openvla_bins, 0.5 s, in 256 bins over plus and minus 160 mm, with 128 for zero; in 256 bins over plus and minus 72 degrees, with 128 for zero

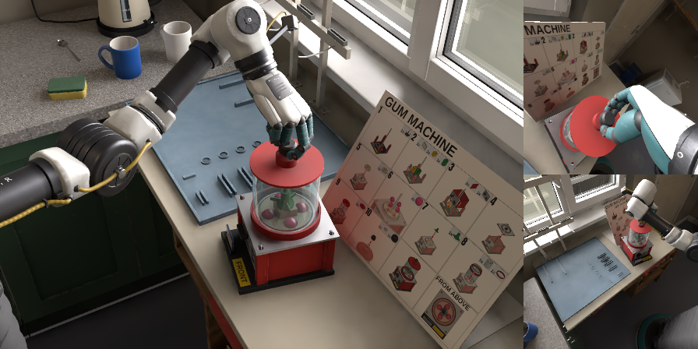R 44 -50 1097, -2 75 67, 70 48 -52, 24, tips 16 26 125, 24 65 126, 6 64 125, -10 42 56, -22 42 50. Base. Camera 969, 0 -75 -66

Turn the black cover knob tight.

129 128 128 131 77 82 99 128 114 131 129 139 130 128 137 130 128 128 131 128 127 130 128 128 128
